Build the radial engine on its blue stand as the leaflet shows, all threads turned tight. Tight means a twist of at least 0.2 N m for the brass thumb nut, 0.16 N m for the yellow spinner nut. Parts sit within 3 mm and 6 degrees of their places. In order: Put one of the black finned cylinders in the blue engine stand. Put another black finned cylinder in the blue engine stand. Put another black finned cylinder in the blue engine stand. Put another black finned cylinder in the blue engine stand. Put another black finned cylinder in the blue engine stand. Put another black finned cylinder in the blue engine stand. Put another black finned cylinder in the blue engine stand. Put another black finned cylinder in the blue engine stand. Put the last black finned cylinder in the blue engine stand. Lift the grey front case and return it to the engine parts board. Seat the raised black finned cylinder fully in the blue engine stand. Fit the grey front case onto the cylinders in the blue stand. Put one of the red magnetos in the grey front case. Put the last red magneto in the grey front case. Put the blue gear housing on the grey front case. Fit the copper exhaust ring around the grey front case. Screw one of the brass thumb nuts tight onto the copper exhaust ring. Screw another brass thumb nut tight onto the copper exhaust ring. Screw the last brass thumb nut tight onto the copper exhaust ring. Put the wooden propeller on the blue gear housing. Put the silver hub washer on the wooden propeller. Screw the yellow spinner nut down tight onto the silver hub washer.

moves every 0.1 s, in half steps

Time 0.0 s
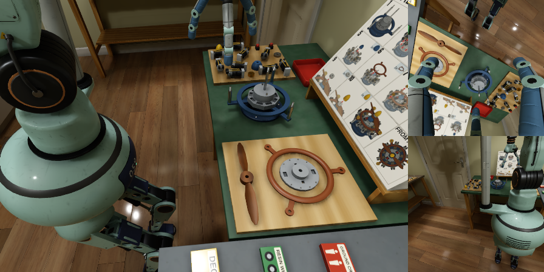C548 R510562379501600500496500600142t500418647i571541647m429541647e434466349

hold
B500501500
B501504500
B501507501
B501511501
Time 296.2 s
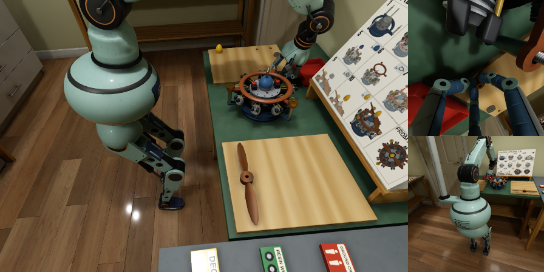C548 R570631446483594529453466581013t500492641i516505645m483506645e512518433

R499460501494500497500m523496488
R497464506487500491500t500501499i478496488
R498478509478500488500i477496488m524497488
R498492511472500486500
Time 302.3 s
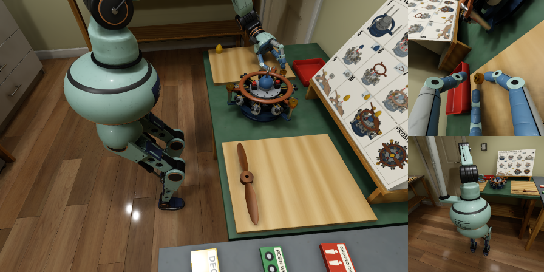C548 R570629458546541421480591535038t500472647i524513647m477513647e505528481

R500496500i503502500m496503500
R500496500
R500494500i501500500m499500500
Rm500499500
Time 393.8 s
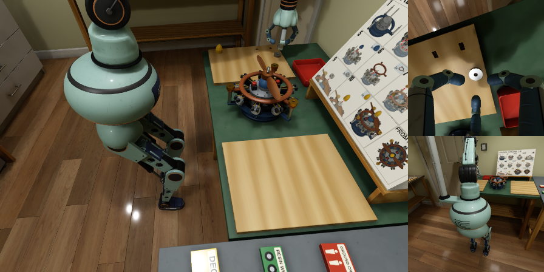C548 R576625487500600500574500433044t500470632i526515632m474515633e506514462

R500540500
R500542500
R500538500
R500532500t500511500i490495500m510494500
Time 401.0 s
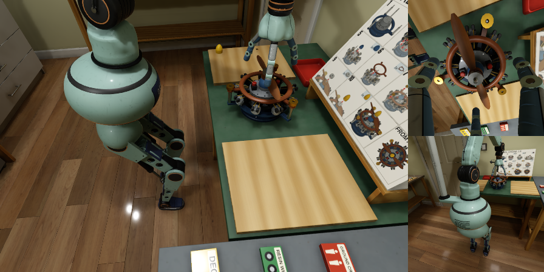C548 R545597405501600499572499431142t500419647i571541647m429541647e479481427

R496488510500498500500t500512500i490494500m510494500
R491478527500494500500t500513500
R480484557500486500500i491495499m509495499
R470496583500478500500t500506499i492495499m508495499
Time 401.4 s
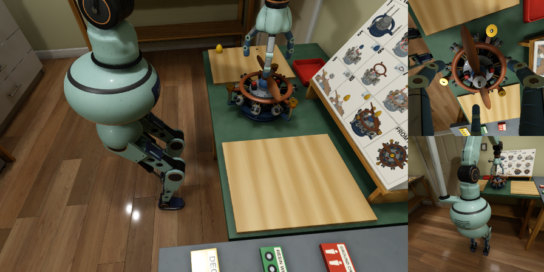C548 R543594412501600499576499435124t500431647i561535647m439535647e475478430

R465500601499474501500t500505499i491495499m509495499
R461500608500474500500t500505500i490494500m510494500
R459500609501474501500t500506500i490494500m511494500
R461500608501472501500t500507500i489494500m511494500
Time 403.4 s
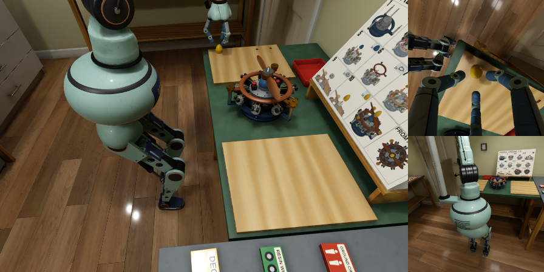C548 R513620500501600500600499505045t500469647i526515647m474515646e477484466

hold
R500506503
R500512503
R500522503
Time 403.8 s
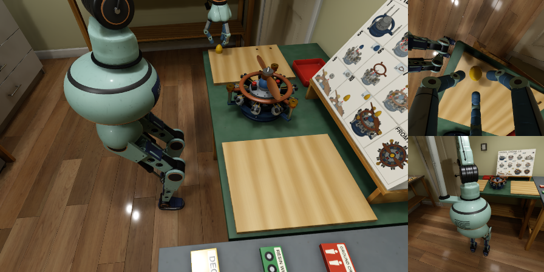C548 R513621500501600500600499505046t500469647i527515647m473515647e477485467

R501532501501500501500
R500536500
R500536500500500500500t500507500i494497500m505497500
R500526500t500506500i496498500m503498500
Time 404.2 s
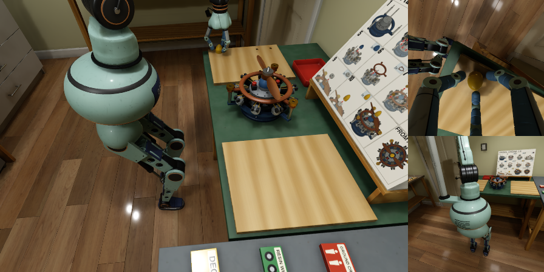C548 R513629500500600500600500505041t500472647i525514647m475514647e482490470

R500516500t500508497i491495497m509495497
R499508499t500505500i496498500m504498500
Rt500505500i496498500m503498500
Rm502499501
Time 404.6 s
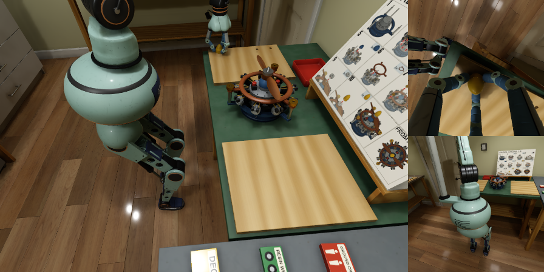C548 R513631500500600500600500505030t500478647i520511646m479512646e483491471

Rt500498500i497498501m503498501
Rt500505498i495497498m505497498
Rt500513494i485491492m514492492
R500500500t500521490i477487485m523487485
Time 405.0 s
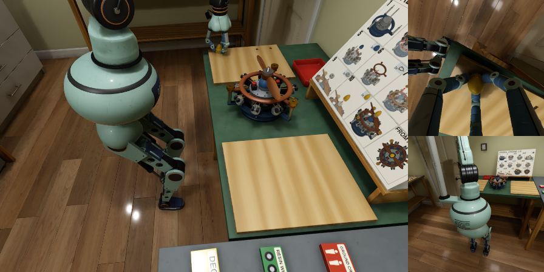C548 R513631500500600500600500505026t500479646i518510646m481510646e483491471

R500488500t500522489i475486483m525486484
R503474497500498500500i476486484m524487485
R505452483500486500500
R511432464500472500500t500520490
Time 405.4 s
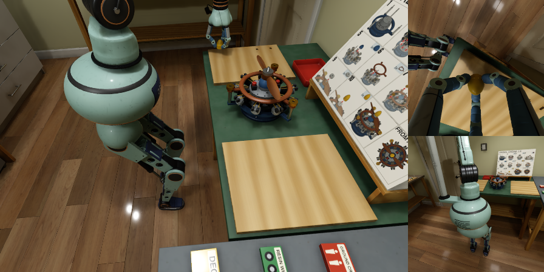C548 R514625499500600500600500510025t500480646i517510645m482510645e480487468

R520420437499452501500
R529414415499434501500
R534414404499424501500
R537414398500420500500
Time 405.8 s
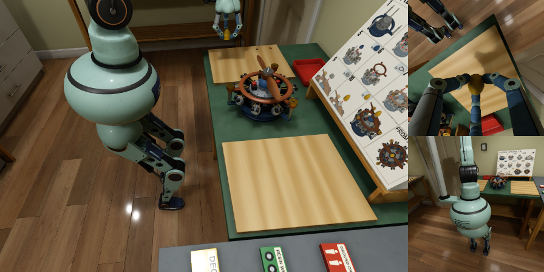C548 R520604479500600500581500559025t500480646i517510645m482510645e470477454

R537418398500420500500
R535428399499420501500
R537448398499420501500
R537470398497420500500
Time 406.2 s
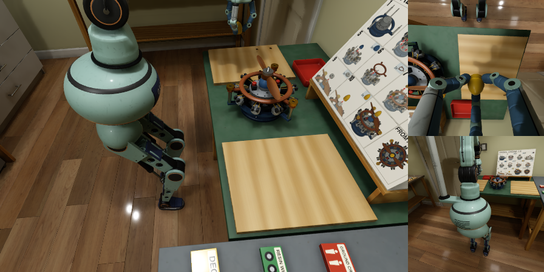C548 R528590456500600501533499594025t500480646i517510645m482510645e462472443

R537488398497420500500
R537496398497420500500
R538502396499420499500
R539502395499418499500
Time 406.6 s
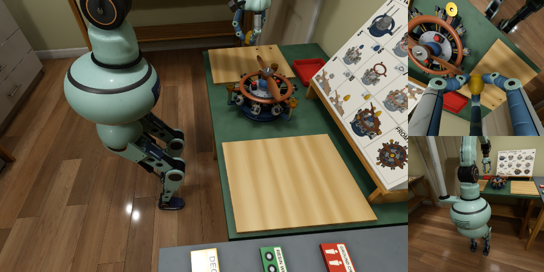C548 R536589434500600500474500597025t500480646i517510645m482510645e465473438

R538502396499420499500
R537502398499420501500
R534502404497426500500
R530504414499434499500
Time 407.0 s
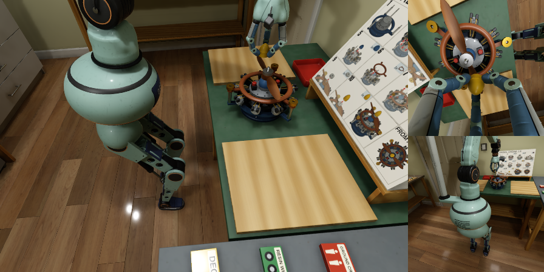C548 R542589415499600500430500571025t500480646i517510645m482510645e472477432

R521512441499454499500
R511520467499472499500t500521489i477486485m524488486
R505516486
hold
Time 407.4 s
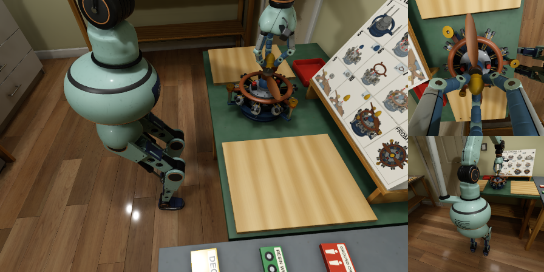C548 R545593406500600500415500552025t500480646i517511646m482511645e477480428

hold
hold
R501504501
R503508500
R501512499
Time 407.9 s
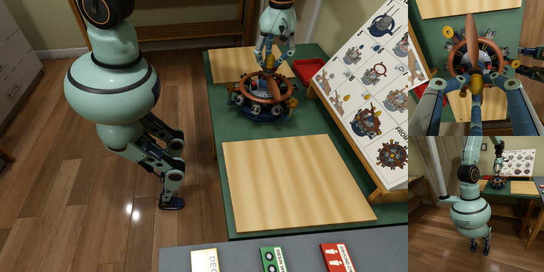C548 R545593406500600499415501552025t500480646i517511646m482511645e477480428

R500512500
R500512500
R500510500
hold
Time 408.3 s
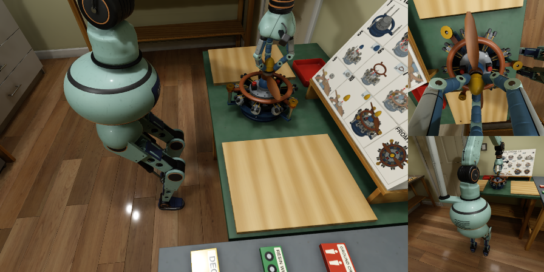C548 R545596406500600499415501552025t500481646i518511646m482511645e478481428

hold
R500500503500546500500t500524487i471483481m528484482
R500500503500592500500t500530481i464479471m535480473
R501500501500608500500t500531479i463479469m536479471
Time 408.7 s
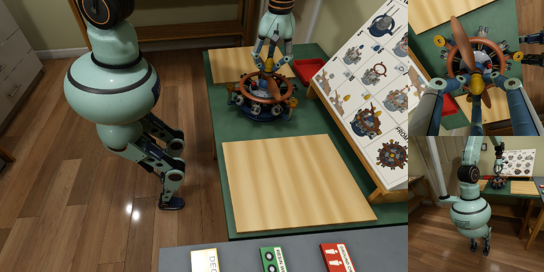C548 R545596406500600499437501578024t500481645i518510646m483512645e478481428

R500500500500610500500
R500500500500610500500t500531480i462480469
R500500503499610499500
R500500503499610499500
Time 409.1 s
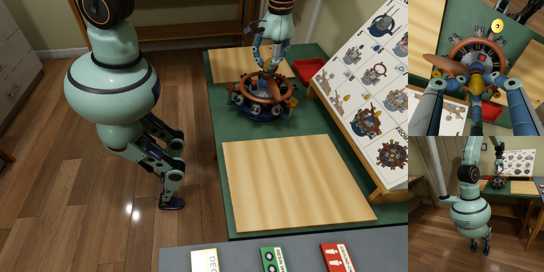C548 R545596405500600499515501599024t500481645i518510646m484512645e478481428

R500500503500610500500
R501500501500610500500
R501500501500610500500
R501500501500610500500
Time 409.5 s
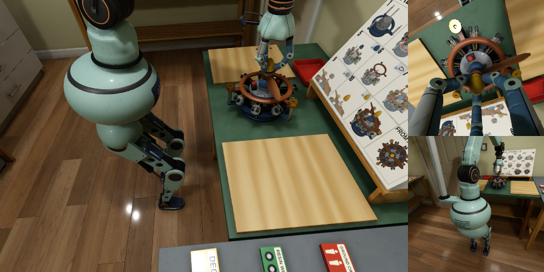C548 R545596406500600499577501564024t500481645i518510646m483512645e478481428

R501500501499610499500
R501500501499610499500i462480468m535478471
R501500501500610500500
R501500501500612500500
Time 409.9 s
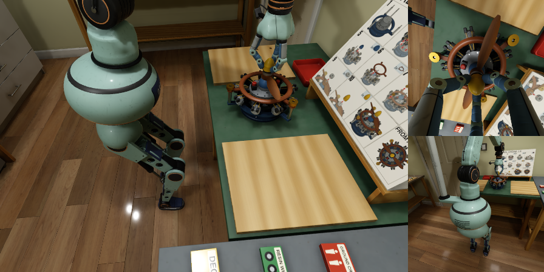C548 R545596406500600499599500487024t500481645i518511645m483512645e478481428

R501500501499608499500
R501500501499608499500
R503500500500610500500
R501500499500610500500
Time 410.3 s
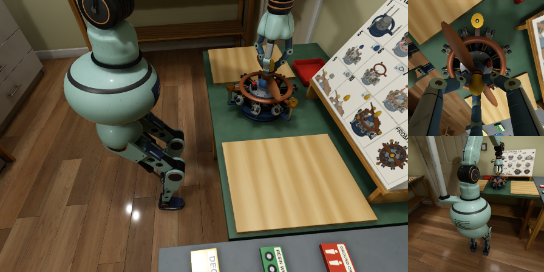C548 R545596406500600499549499413024t500481645i517511645m482511645e478481428

R501500499499610499500
R500500500499612499500
R500500500500610500500
R500500500500610500500
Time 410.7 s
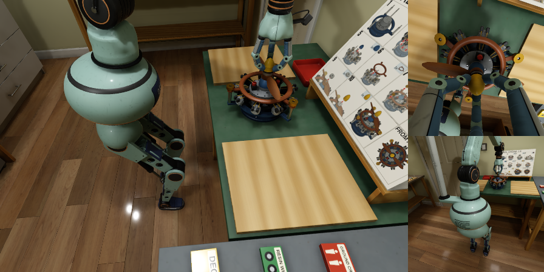C548 R545596406500600499468499405024t500481645i517511645m483511645e478481428

R500500500500610500500
R500500500499610499500
R500500500499610499500
R500500500500610500500
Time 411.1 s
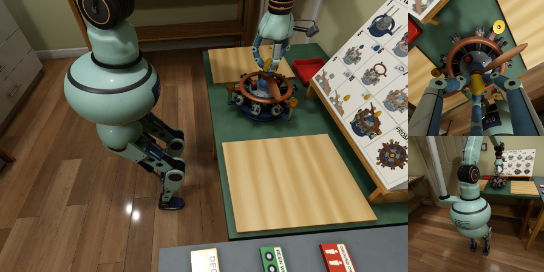C548 R545596406501600499408500460024t500481645i517511645m483512645e478481428

R500500500500602500500t500524486i469484479m528482480
R499498501500564500500t500509496i488494495m511493495
R499496501500516500500t500499500i501500500m499500500
R499496501500458500500t500497500i502501500m498502500
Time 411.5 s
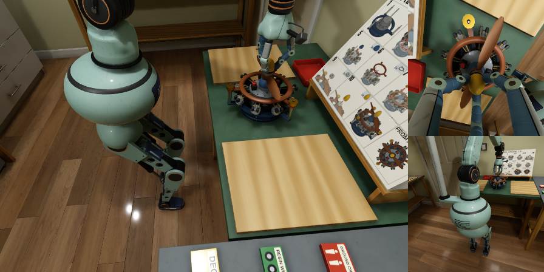C548 R545596406501600499400501507025t500480645i518511646m482512646e478481428

R499494501500412500500t500496500i504502500m496503500
R500496500500392500500t500492500i507503500m493504500
R500498500500390500500t500491501i508503500
R500500500501388501500t500494501i505502500m496501501
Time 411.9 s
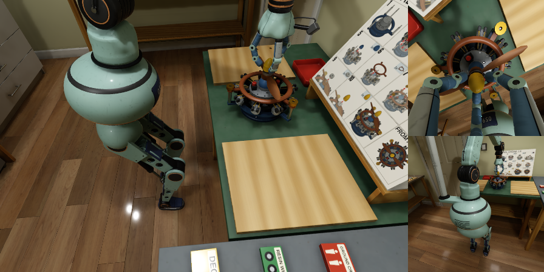C548 R545595406501600499422500438041t500472646i525514646m476515646e478480428

R500500500501390501500m498500501
R501502499500390500500
R500500500500390500500i499500500
R500500500500388500500
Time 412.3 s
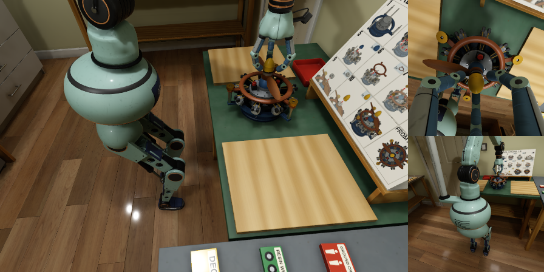C548 R545595406500600499494499400045t500469647i527515646m474515647e478481428

R500500500501388501500
R500500500501390501500
R500500500500390500500
R500500500500388500500
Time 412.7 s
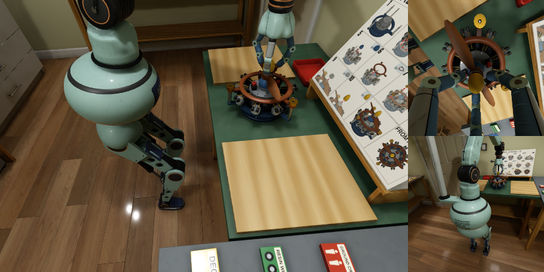C548 R545595406500600499570499428045t500469647i526515646m474515647e478481428

R500500500501388501500
R500500500501390501500
R501500499500390500500
R500500500500390500500
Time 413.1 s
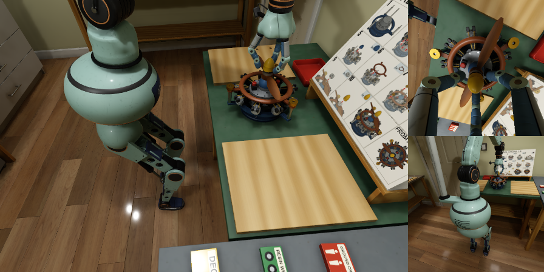C548 R545595406500600499600500504045t500469647i526515646m474515647e478481428

R500500500501390501500
R500500500501390501500
R500500500500390500500
R500500500500388500500
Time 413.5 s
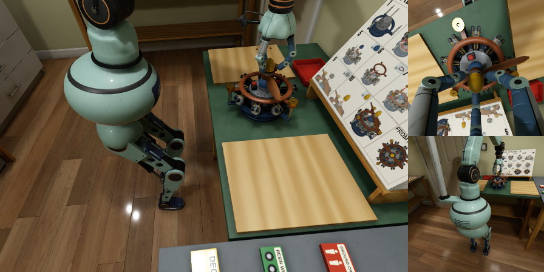C548 R545595406500600499564501577045t500469647i526515646m474515647e478481428

R500500500500390500500
R500502500500390500500
R500504500500388500500t500506500i496497500m506497500
R500506500501390501500t500512500i491494500m511494500
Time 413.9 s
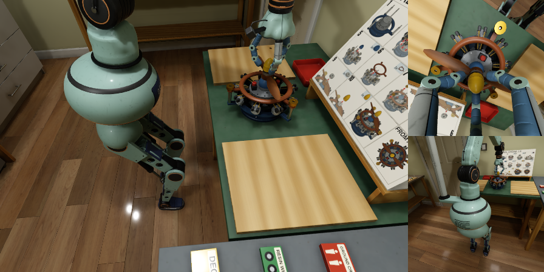C548 R545596406500600499496501600045t500469647i526515646m474515647e478481428

R500506500501396501500t500512500i490494500
R500504500500436500500t500503499i496498499m505497498
Rt500513493i484491491m517490490
Rt500524485i471482478m531483477
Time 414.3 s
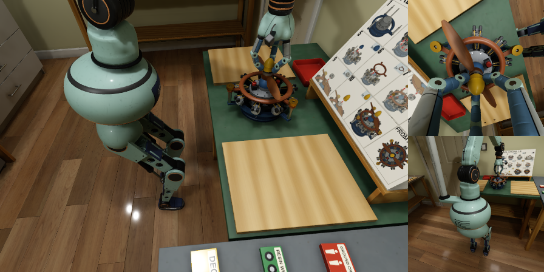C548 R545597406500600499440501580027t500479646i519511646m481510646e479481428

Rt500532480i464478470m538479468
R500498500500508500500t500530481m537480469
R500498500500546500500
R500498500500588500500m536480470
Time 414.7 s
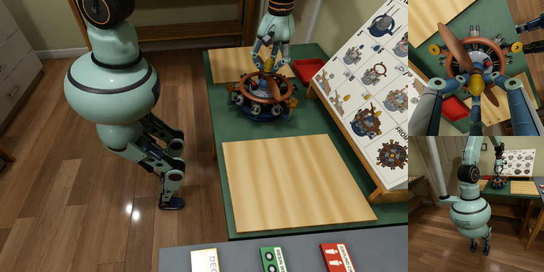C548 R545597406500600499453501588024t500480645i518510645m483510645e479481427

R500498500499606499500
R499498501499610499500
R499498501500612500500
R499498501500612500500
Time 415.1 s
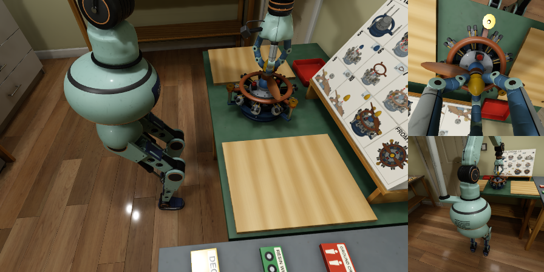C548 R545597406500600499531501595024t500480645i518510645m484510645e479481427

R499498501500612500500
R499498501500612500500
R499498501500610500500
R500498503500612500500
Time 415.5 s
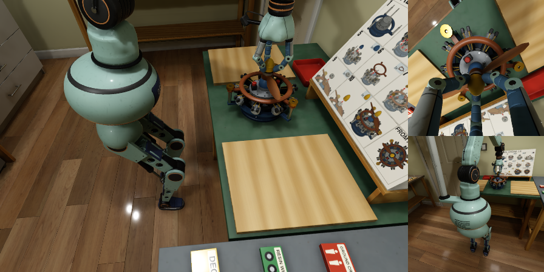C548 R545597406500600499587500549024t500480645i518510645m483510645e479481427

R500498503500610500500
R500498503499610499500
R501498501499612499500
R501498501500612500500
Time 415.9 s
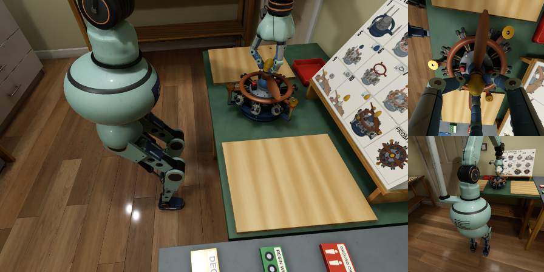C548 R545597406500600499591499459024t500480645i518510645m483510645e479481427

R501498501500612500500
R501498501500612500500
R501498501499610499500
R501498501499612499500
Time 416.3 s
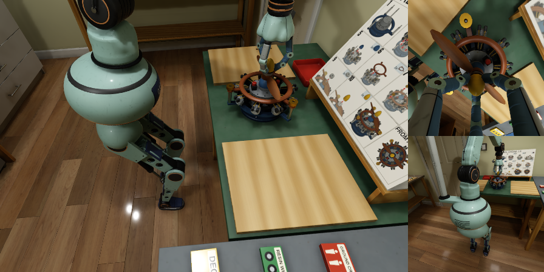C548 R545597406500600499530499405024t500480645i518510645m483510645e479481427

R501498501500610500500i464480471m535478470
R503498500500612500500
R503498500499610499500
R501498501499612499500
